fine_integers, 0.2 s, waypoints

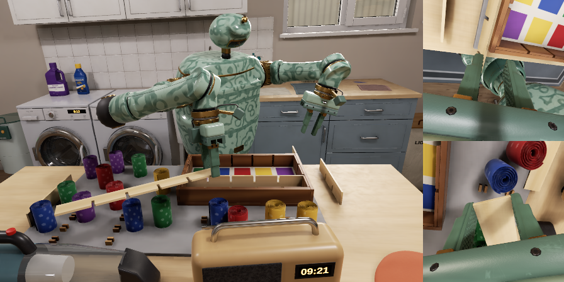R 492 -430 162, 18 -7 -98, 94 -27 19, 43. L 499 -13 160, -20 -22 -96, -62 -73 29, 26. Base. Camera 1014 -837 504, -73 58 -37, 63 77 -4
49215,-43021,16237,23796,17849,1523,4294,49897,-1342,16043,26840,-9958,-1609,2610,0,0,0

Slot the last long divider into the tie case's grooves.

49074,-38279,16193,21952,18965,2644,3350,51889,-1958,18273,25468,-9203,-2268,2610,-5,7,-1
